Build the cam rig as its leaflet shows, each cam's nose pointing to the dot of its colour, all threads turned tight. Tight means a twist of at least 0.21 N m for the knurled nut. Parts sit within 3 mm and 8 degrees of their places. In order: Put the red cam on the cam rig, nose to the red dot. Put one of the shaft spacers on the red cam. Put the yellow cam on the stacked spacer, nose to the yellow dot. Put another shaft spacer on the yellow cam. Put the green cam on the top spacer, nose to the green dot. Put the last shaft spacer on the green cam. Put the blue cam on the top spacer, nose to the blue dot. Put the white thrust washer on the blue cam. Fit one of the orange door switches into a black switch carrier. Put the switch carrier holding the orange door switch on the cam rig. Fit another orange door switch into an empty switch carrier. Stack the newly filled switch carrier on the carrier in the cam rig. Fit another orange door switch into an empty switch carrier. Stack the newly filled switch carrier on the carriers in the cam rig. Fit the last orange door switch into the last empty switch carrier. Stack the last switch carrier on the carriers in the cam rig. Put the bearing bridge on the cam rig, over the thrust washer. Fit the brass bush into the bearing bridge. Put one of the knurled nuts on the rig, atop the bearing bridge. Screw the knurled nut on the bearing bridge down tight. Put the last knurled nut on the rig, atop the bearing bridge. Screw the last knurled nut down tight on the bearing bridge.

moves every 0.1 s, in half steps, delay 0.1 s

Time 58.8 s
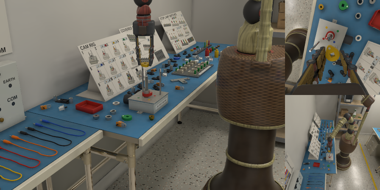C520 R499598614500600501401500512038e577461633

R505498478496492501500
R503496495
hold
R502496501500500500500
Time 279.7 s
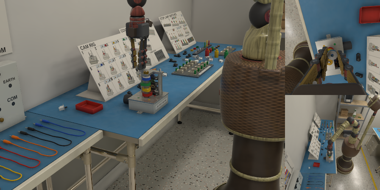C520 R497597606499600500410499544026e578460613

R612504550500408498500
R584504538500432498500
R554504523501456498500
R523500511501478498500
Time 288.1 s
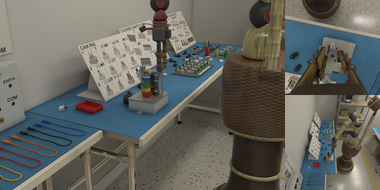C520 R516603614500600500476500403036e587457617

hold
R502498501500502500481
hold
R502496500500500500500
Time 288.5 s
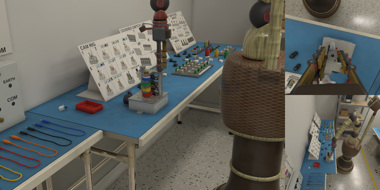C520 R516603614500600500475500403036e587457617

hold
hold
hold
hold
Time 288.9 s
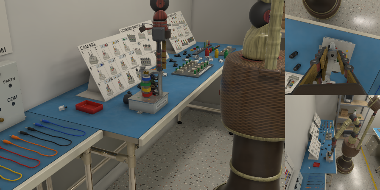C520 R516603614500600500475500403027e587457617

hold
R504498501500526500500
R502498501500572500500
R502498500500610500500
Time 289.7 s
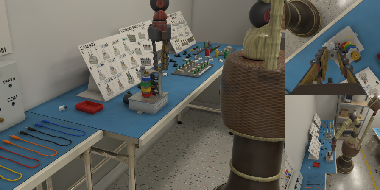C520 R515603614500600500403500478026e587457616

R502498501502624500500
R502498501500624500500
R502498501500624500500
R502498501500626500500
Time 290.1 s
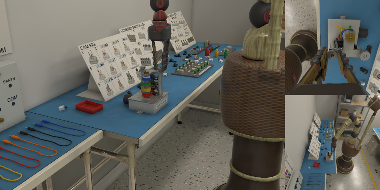C520 R515603614500600500421500561026e587457616

R502498501500626500500
R502498501500624500500
R502498501500624500500
R504498501500624500500
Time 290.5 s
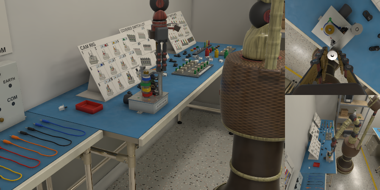C520 R515603614500600500497500600026e586457617

R504498501502624500500
R504498501502624500500
R504498501502624500500
R504498501500624500500
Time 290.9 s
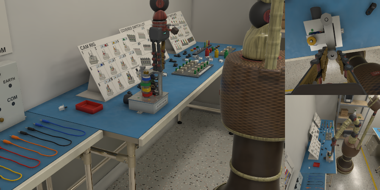C520 R515603615500600500575500566026e586457617

R504498501500624500500
R504498501502624500500
R504498501502624500500
R504498501502626500500
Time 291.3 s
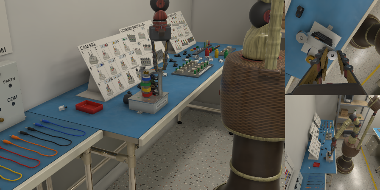C520 R516603615500600500599500485026e587457617

R504498501500626500500
R504498499500624500500
R504498499500624500500
R504498499500598500500
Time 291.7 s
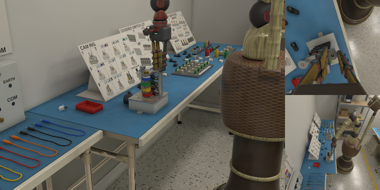C520 R516603614500600500551500414026e587457617

R504498501500552500500
hold
hold
hold
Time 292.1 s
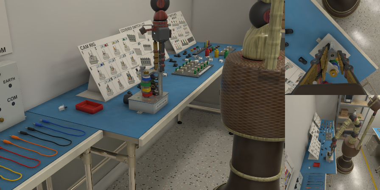C520 R516603614500600500530500405026e587457617

R502498501500500500510
hold
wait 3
R502496501
hold
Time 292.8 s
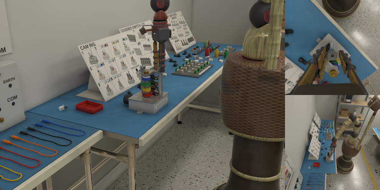C520 R516604614500600500530500405036e587457617

hold
R502496500500474500500
R502496501500426500500
R502496501500390500500
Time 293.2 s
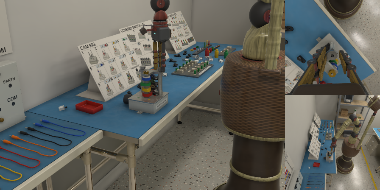C520 R516603614500600500551500414036e587457617

R502496501498378500500
R502496501498376500500
R500498502498376500500
R500498502500376500500
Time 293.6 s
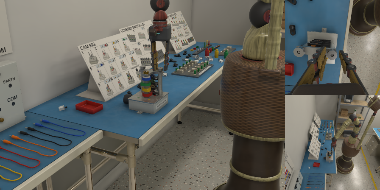C520 R516603614500600500599500483036e587457617

R502498501500376500500
R502496501498376500500
R502496501498376500500
R502496501498376500500
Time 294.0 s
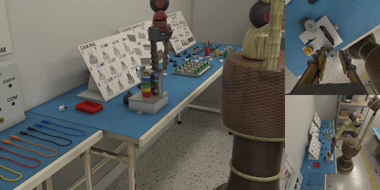C520 R515603615500600500576500565036e586457617

R502496500500376500500
R502498500500376500500
R502498500500374500500
R502498500498376500500
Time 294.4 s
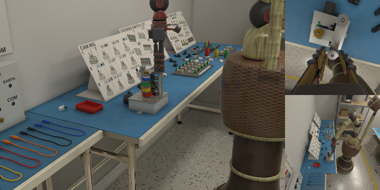C520 R515603614500600500498500600036e586457617

R502496500498376500500
R504496501498376500500
R504496501498376500500
R504496501498376500500
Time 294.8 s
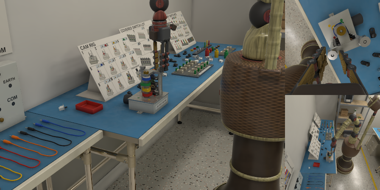C520 R515603614500600500421500562036e586457617

R502496500500376502500
R504498499500376502500
R504498499500376500500
R504496501498376500500
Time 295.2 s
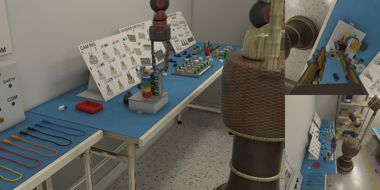C520 R516604614500600500402500479036e586457616

R503496503498376500500
R505496503498376500500
R504496501500376500500
R502496501500402500500
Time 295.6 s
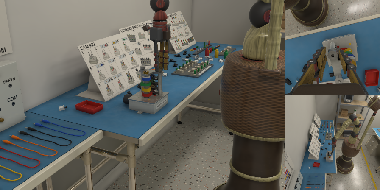C520 R516603614500600500454500411036e587457616

R502498501500448500500
hold
hold
hold
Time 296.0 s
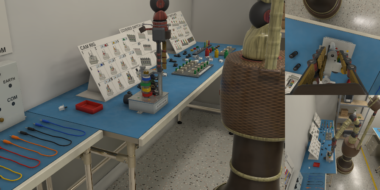C520 R516604614500600500475500403036e586457616

R502496501498500500481
hold
hold
hold
R504496499
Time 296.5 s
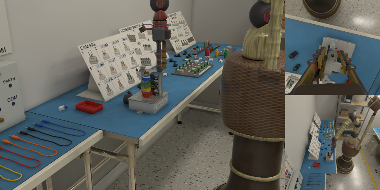C520 R516603614500600500476500403036e586457617

hold
hold
hold
hold
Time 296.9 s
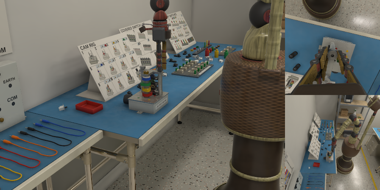C520 R516603614500600500475500403027e587457617

hold
R502496501500526500500
R502496501502574500500
R502496500502610500500
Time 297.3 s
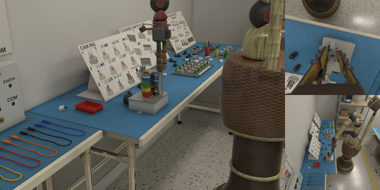C520 R516603614500600499463500407026e586457617

R502496500502622500500
R502496501502624500500
R502496501502624500500
R502496501502624500500
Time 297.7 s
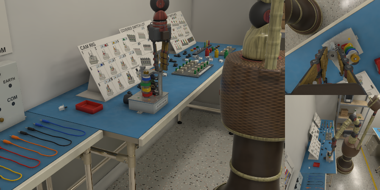C520 R516603614500600500406500467026e587457617

R502496501502624500500
R502496501501624498500
R502496501500624498500
R502496501500624500500
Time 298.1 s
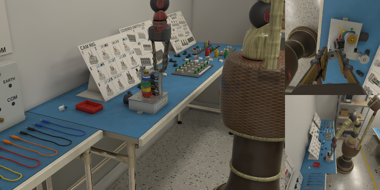C520 R515604614500600500414500551026e586457616

R502496501500624500500
R502496501500624500500
R504496501500624500500
R504496501502624500500
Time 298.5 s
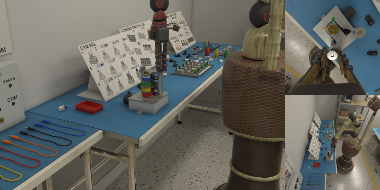C520 R515604614500600500485500599026e586457617

R504496501502624500500
R504496501502624500500
R504496501500626500500
R504496501500624500500
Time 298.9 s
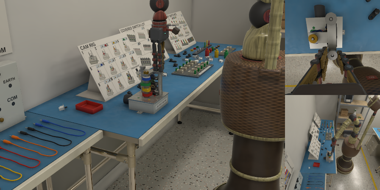C520 R515604615500600500566500575026e586457617

R504496501500624500500
R504498501502624500500
R504498501502624500500
R504498499502624500500
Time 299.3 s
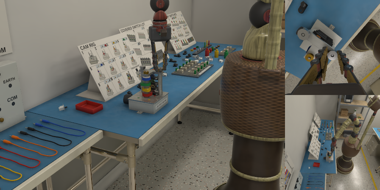C520 R516604615500600500600500496026e586457617

R504498499500624500500
R504498499500624500500
R504498499500624500500
R504498499500598500500
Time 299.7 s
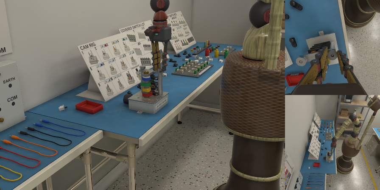C520 R516604614500600500561500421026e586457617

R504496501500552500500
hold
hold
hold
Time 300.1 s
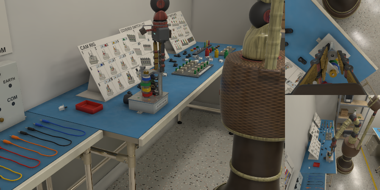C520 R516604614500600500531500405026e587457617

R502496501500500500510
hold
hold
hold
hold
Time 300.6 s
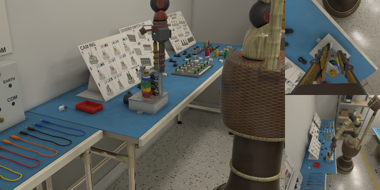C520 R516604614500600500531500405034e586457617

hold
R502498500500474500500
R502498501500428500500
R502498501500390500500
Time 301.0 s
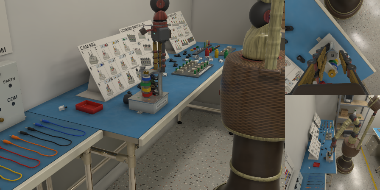C520 R516604614500600500551500414036e586457617

R502496501498378500500
R502496501498376500500
R503496503498376500500
R502496501500376500500
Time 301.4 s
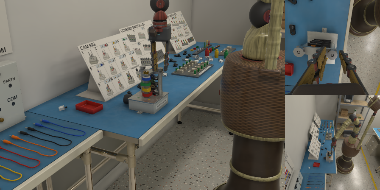C520 R516604615500600500599500484036e586457617

R502496501500376500500
R500498500498376500500
R502498501498376500500
R502496501498376500500
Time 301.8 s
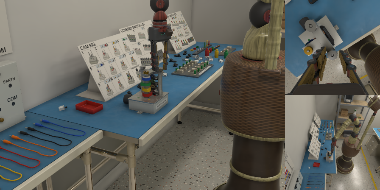C520 R515604614500600500575500566036e586457617

R502496500500376500500
R502496500500376500500
R502498500500376500500
R502498500498376500500
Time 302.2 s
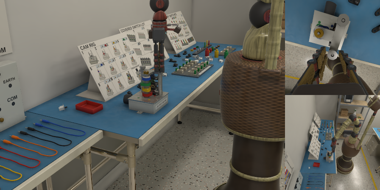C520 R515604614500600500497500600036e586457617

R502498500498376500500
R504496501498376500500
R504496501500376500500
R504496501500376500500
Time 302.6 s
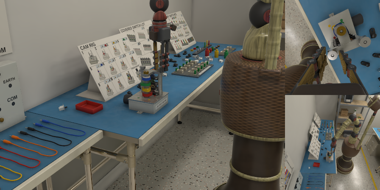C520 R515604614500600500421500562036e586457617

R504496499498376500500
R504498499498376500500
R502498501498376500500
R502496501498376500500
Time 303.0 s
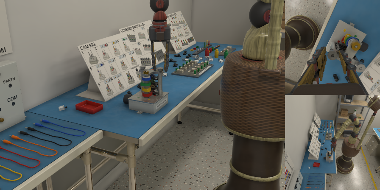C520 R516604614500600500402500478036e586457616

R504496501498378500500
R504496501499376502500
R505498503499376502500
R503496503500402500500
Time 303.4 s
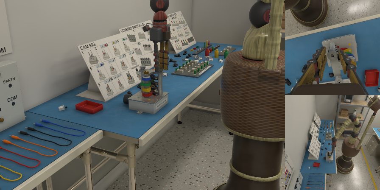C520 R516604614500600500454500411036e586457617

R502496501500450500500
R502496500
hold
R504496501500500500500
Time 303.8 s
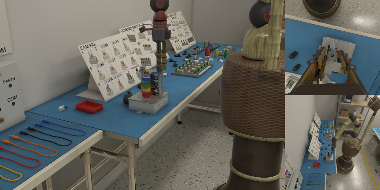C520 R516604614500600500475500403036e586457617

R502496501
hold
R502498501500500500481
hold
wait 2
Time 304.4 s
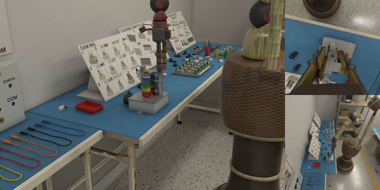C520 R516604614500600500475500403036e586457617

hold
hold
hold
hold
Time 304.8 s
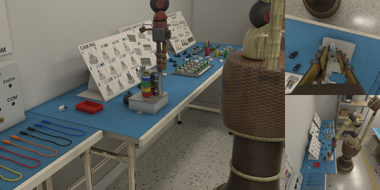C520 R516604614500600500475500403027e586457617

R502496501500526500500
R502496500500574500500
R502496500500610502500
R502496500502622501500
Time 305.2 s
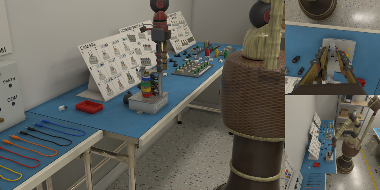C520 R516604614500600500445500416026e586457617

R502496501502624500500
R502496501500624498500
R502496501500624498500
R502496501502624500500
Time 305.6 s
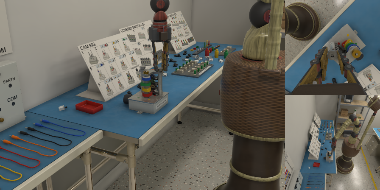C520 R515604614500600499401500489026e586457617

R502496501502624500500
R502496501502624500500
R502496501500624500500
R503496503500624500500
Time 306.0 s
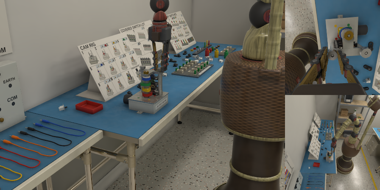C520 R515604614500600500428500569026e586457616

R503496503500624500500
R503496503500624500500
R505496503500624500500
R504496501502624500500
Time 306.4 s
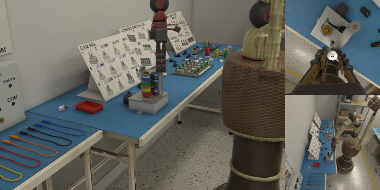C520 R515604614500600500507500600026e586457617

R504496501502626500500
R504496501502626500500
R504496501500624500500
R504496501500624500500
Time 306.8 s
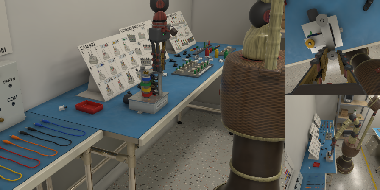C520 R515604615500600500582500558026e586457617

R504496501500624500500
R504496501502624500500
R504496501502624500500
R504496499502624500500
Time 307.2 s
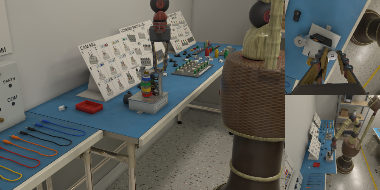C520 R516604615500600500597500474026e586457617

R504496499500624500500
R504496499500624500500
R504496499500598500500
R504496501500552500500
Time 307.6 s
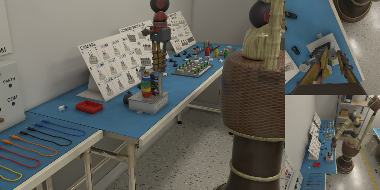C520 R516604614500600500543500410026e586457617

hold
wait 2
R502496501500500500510
hold
hold
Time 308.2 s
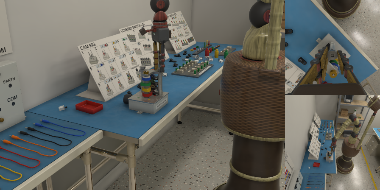C520 R516604614500600500530500405026e586457617

hold
hold
hold
R502498500500474500500
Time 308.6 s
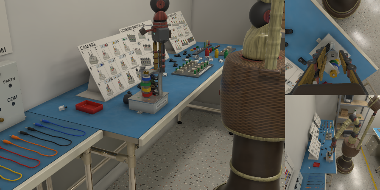C520 R516604614500600500531500405036e586457617

R502498501500428500500
R502496501498392500500
R502496501498378500500
R502496501498378500500
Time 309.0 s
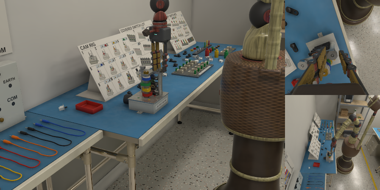C520 R516604614500600500582500443036e586457617

R502498501500378500500
R502496501500378500500
R502496501498378500500
R502496501498378500500
